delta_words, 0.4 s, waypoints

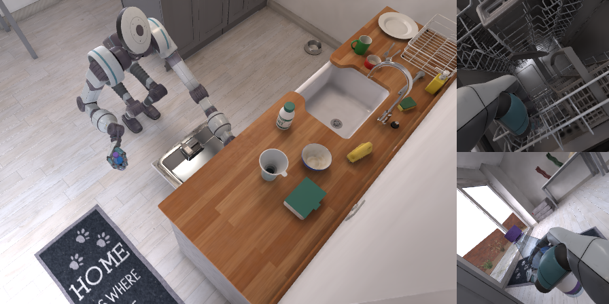R -551 1770 868, 70 26 -67, -69 1 -72, 6, tips 23 43 150, 31 75 151, 6 64 151. L 271 1973 936, 44 79 -43, -57 62 54, 0, tips 22 -42 152, 29 -57 152, 6 -59 152. Base. Camera 2147, 5 87 49, 100 -5 0

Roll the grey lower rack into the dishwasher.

R left 1 up 1 away 1 tipaway 0 close 6t510544477i499483495m501491496 L right 25 up 5 near 25 tipaway 0t502483495i499508498m500504499
